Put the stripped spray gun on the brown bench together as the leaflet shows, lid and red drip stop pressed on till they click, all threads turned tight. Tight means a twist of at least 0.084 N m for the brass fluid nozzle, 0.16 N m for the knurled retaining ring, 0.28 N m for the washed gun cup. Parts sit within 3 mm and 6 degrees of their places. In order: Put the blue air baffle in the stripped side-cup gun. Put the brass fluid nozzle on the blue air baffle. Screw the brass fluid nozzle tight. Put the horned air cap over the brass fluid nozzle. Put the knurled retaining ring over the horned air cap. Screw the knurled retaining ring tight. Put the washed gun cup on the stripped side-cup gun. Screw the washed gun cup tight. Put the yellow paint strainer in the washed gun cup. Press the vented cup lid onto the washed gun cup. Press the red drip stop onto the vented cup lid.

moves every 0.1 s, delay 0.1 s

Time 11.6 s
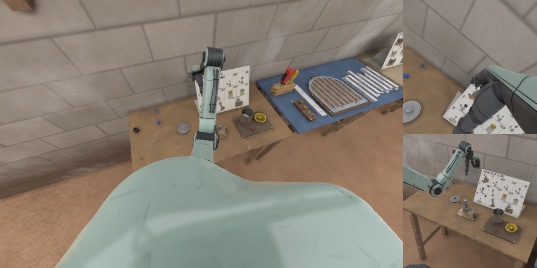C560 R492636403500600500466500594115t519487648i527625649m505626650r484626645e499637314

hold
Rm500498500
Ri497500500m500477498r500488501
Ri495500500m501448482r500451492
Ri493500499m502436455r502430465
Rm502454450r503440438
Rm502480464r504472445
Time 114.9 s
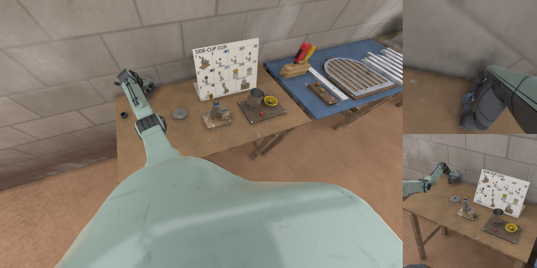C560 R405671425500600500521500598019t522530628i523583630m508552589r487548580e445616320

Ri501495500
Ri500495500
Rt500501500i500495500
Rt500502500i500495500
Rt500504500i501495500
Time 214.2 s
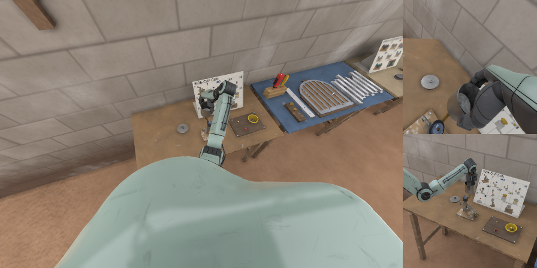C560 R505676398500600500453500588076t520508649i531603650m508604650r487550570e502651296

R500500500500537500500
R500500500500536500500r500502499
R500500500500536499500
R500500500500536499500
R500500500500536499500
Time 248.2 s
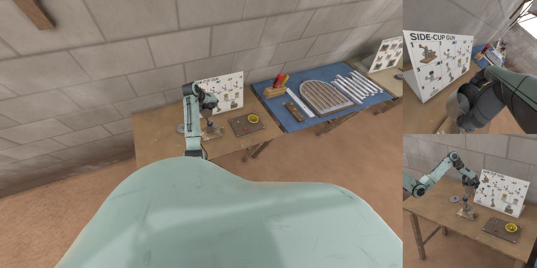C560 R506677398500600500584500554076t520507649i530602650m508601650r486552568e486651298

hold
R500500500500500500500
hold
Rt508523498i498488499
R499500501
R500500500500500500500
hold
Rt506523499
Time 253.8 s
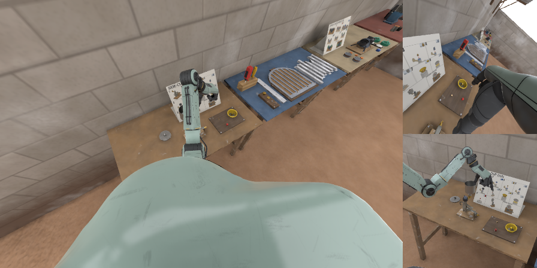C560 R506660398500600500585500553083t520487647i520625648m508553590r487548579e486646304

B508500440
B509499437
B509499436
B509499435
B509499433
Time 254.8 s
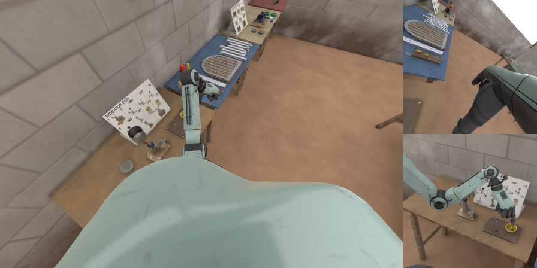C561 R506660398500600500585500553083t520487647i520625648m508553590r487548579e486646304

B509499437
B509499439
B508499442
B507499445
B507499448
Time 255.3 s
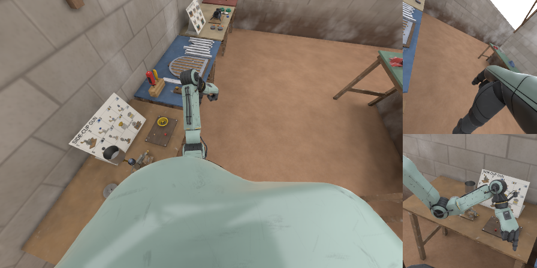C561 R506660398500600500585500553083t520487647i520625648m508553590r487548579e485646303

B507500452
B506500456
B505500461
B505500466
B504500471
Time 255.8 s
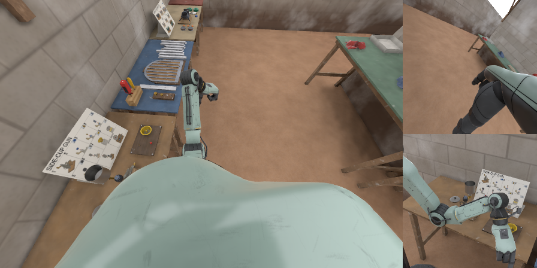C560 R506660398500600500585500553083t520487647i520625648m508553590r487548579e486646304

R499500500 B503500476
B502500482
R498499500 B502500488
B501500493
hold
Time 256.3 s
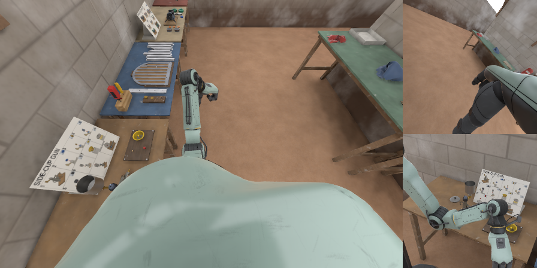C560 R505660398500600500585500553083t520487647i520625648m508553590r487548579e486646304

R500500499
hold
hold
hold
hold
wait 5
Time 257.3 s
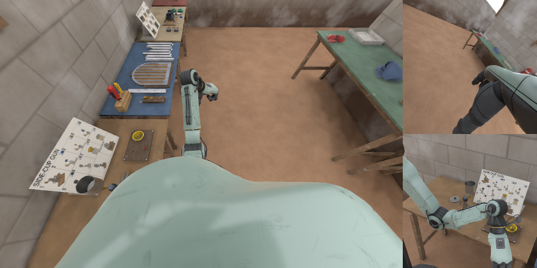C560 R505660398500600500585500553083t520487647i520625648m508553590r487548579e486646304

hold
R498500500t500503501i500496501
R489504498500496500500t500508501i500491501
R478509496500492500500t500511501i500489501
R467515493500489500500t500512500i500489500
R459518492500487500500t500511500i500490500
R455519492500485500500t500511500i500490500
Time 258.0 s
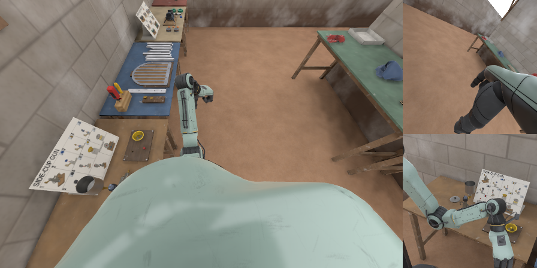C560 R494665396500600500577500564062t520500649i520611650m508553590r487548579e481650298

R453520492500484500500t500511500i500490500
R452521491500484501500t500511500i500489500
R452521491500484501500t500511500i500489500
R451521491500484501500t500510500i500489500
R451521491500484501500t500509500i500489500
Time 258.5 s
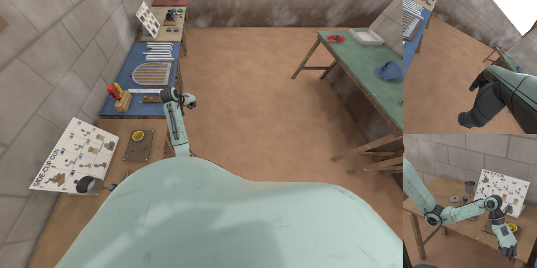C560 R465677391500600500552500585035t520519649i520592650m508553590r487548579e475655288

R452521491500484501500t500509500i500489500
R452521491500484501500t500509500i501489500
R452520491500483501500t500510500i500496500
R452521491500483501500t500504500i500496500
R452521491501484501500t500503500
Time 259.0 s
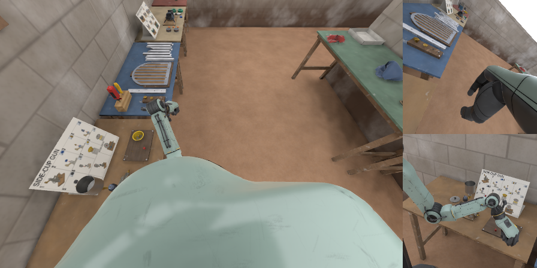C560 R440688387501600499525500597017t520531649i520580650m508553589r487548579e470657282

R452521491501484501500i500498500
R452521491500484501500t500509498i501492498m500500498r500500498
R452521492500484501500t500502500i500499500m500499500r500500501
R451521492500484501500t500506499i500495499m500500499r500500499
R452520492500484501500t500498501i500503501m500500501r500500501
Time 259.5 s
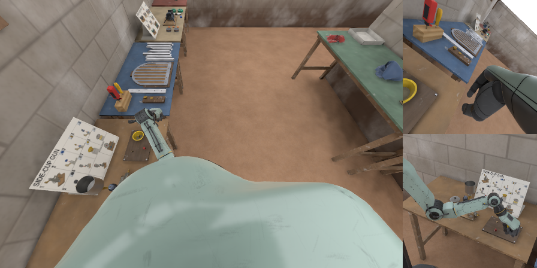C560 R413700383501600500494500600009t520536648i521576649m508552589r487548579e464655282

R452520492500483501500i500502501
R452520492500483501500
R455519492501485501500
R459517493501487501500
R467514494500489501500
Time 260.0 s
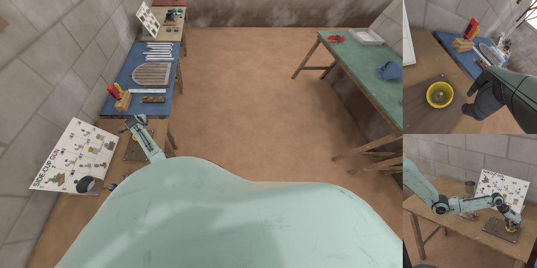C560 R387711378501600500465501594011t520535649i521578650m508552589r487548579e454650285

R476509496500492501500
R488505499500496501500
hold
hold
R501499500
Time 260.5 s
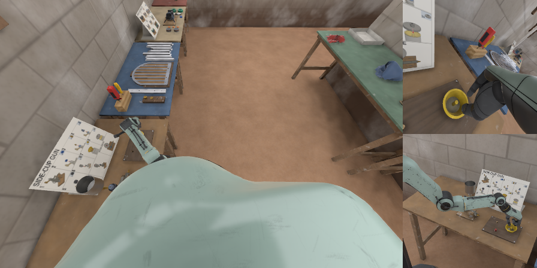C560 R378715377500600500455501590011t520535649i521578650m508552589r487548579e451648287

R499500500
R495505498
R492510497
R493516497
R495520498501499501500
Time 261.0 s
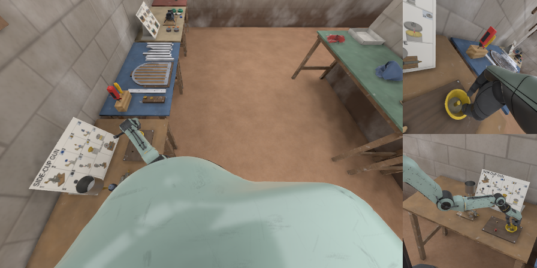C560 R375718376500600500456501590011t520535649i521578650m508552589r487548579e449647288

R498520498
R500516499500500500500
R500511500
R500507500
R500503500
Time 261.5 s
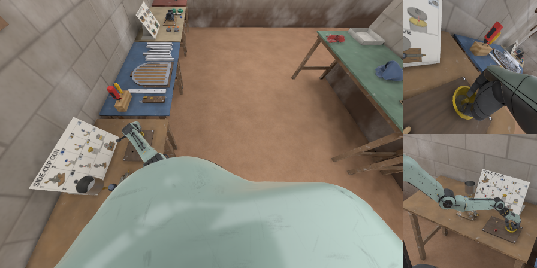C560 R374727376500600500455500589011t520535649i521578650m508552589r487548579e447645290

hold
hold
hold
Rt500502500i500498500
Rt500506500i500494500
hold
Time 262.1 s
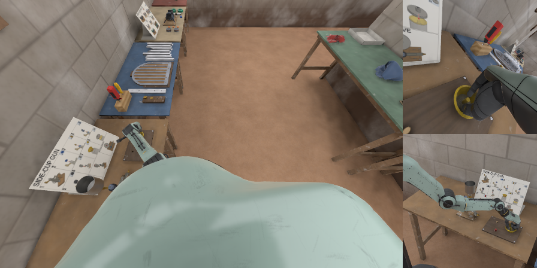C560 R375727376500600500455500589006t520539649i521574650m508552589r487548579e447645290

Rt500505500i501494500
Rt500505500i501494500
Rt500505500i501494500
Rt500502499i500497499
Rt500506497i501493497m500500499r500500499
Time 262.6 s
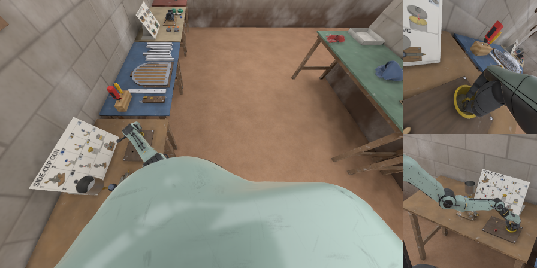C560 R374727376500600500455500589000t520542649i521570651m508552589r487548579e447645290

Rt501511496i502489496m500500496r500500496
Rt501513496i502488496
R500500500m500500496r500500496
Ri502488496m500500496r500500497
Rm500500496r500500497
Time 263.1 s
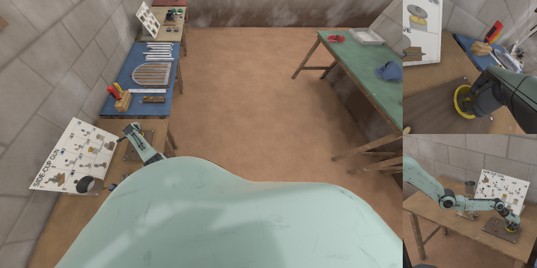C560 R374727376500600500455500589000t519543648i522569650m508553584r487548574e447645290

Rm500500496r500501497
hold
R500498500t502512496m500500496r500501497
R500490500
R500481498m500501497r500501497
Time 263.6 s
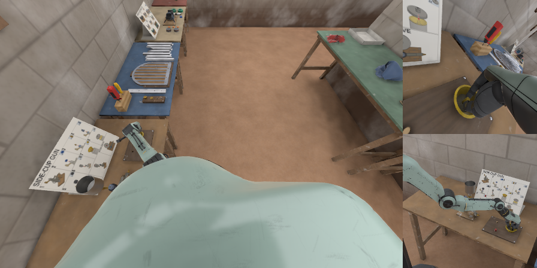C560 R375726376500600500455500589000t520543648i522569650m508553578r487550570e448646289

R499475488
R497472477
R496469469m500501499r500502499
R494466464
R494465461
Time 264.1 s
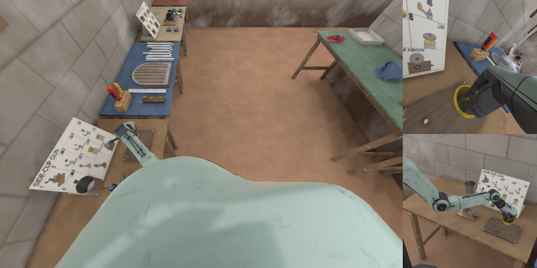C560 R373709363499600501455499589000t520543648i522569650m508554576r486552567e453653278

R494464460
R495465461499499499500
R495465461
R494464460
R494465460
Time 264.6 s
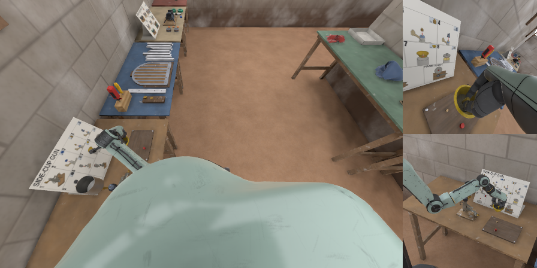C560 R369689341499600501455499589000t520543648i522569650m508555576r486552567e455657268

R494465460499499500500
R494465460
R494465459
R494465459
R493466459
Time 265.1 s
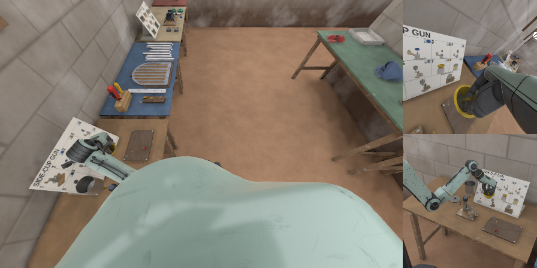C560 R366669318499600501454499589000t520543648i522569650m508555576r486552567e451657261

R493468458
R493473455
R492479452
R492489452
R491500455499501499500
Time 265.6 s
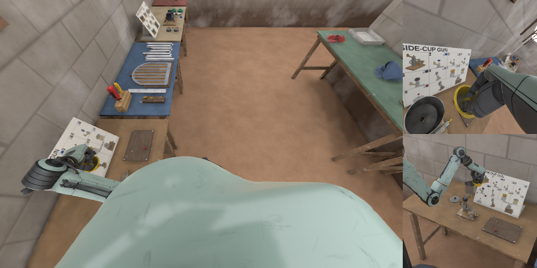C560 R362657293499600501454499589000t520543648i522569650m508555576r486552567e444655254

R492506463
R494506472t503512497
R497504484
hold
hold
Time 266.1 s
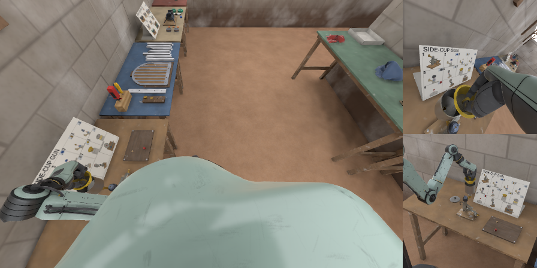C560 R359659280500600500455500589000t520543649i522569650m508555576r486552567e444656248

hold
R500500500
R498501499
R494504496
R491508495
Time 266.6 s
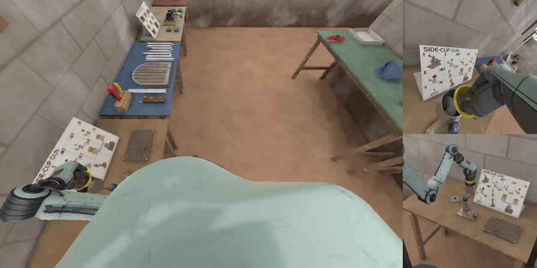C560 R357660280500600500455500589000t520543649i522569650m508555576r486552567e443655248

R491513495
R493517496
R497517498
R499513500
R501510500
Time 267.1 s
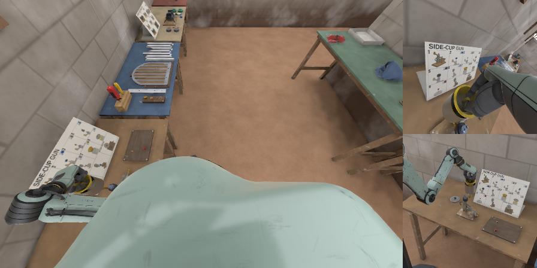C560 R355668278500600500455500589000t520543649i522569650m508555576r486552567e445656247

R501507500
hold
R500501500
hold
hold
hold
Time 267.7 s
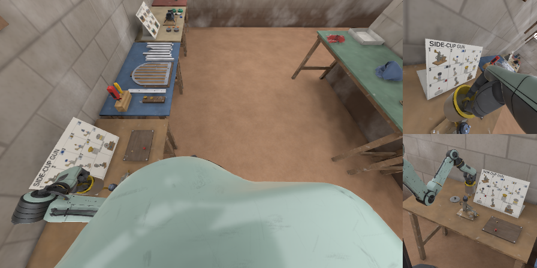C560 R355670278500600500455500589000t520543649i522569650m508555576r486552567e446657247

hold
R500499500
R500499501
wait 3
R500502499
R500504499
R500505500
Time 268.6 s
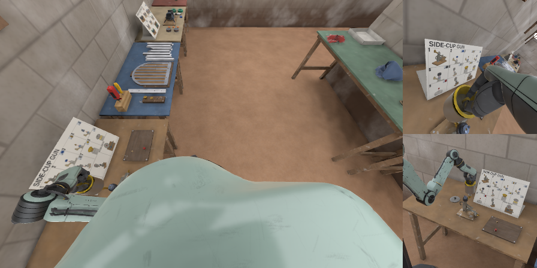C560 R355671278500600500455500589000t520543649i522569650m508555576r486552567e447657247

R500505500
hold
hold
hold
Rt501507498i500493498
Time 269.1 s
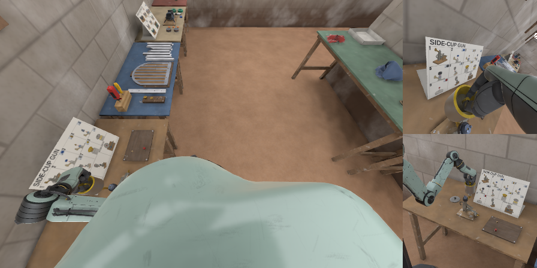C560 R355672278500600500455500589000t520543649i522569650m508555576r486552567e447657247

Rt500501500i500499500
Rt500499500i500501500
hold
Rt500499500
Ri500501500
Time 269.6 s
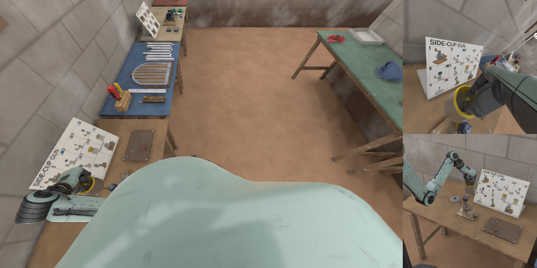C560 R355672278500600500455500589002t520541649i522571651m508555576r486552567e447657247

Rt501496500i500504500
Rt500493499i499507499m500501504r500498505
Rt500495500i499505500m500498508r500499506
Rt499498500i499503500m500496507r500499506
Rm500498507r500499506
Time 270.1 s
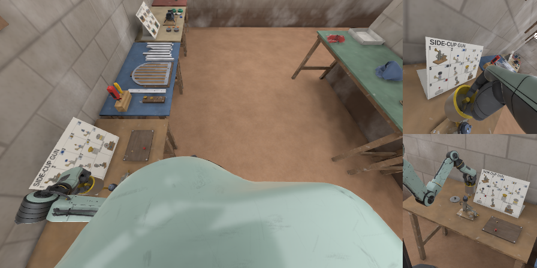C560 R355672278500600500455500589011t520535649i521577650m508553582r487551572e447657247

Rm500501504r500498505
Rm500502504r500498505
Rm500500503
Rm500500502
R500496500t500497500i500502500m500500502
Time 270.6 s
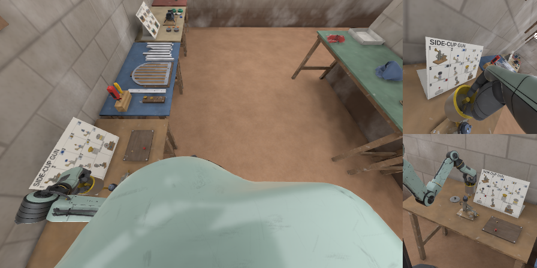C560 R355672278500600500455500589010t520536649i521577650m508553588r487548579e447657247

R501486500t500494500i499506500
R497478495t500494500
R487477484500497500500
R479484472500493499500
R476496462500492499500
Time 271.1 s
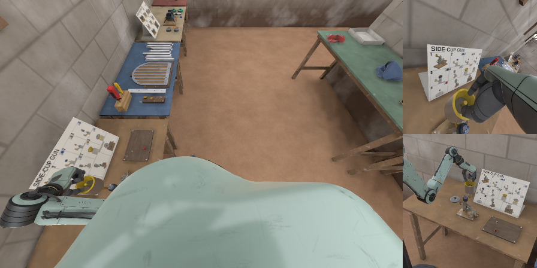C561 R351663273500600500452500588019t519530649i520583650m508553590r487548580e439654245

R477509459500494500500
R484523461500495501500
R491534466
R498542472
R502546476
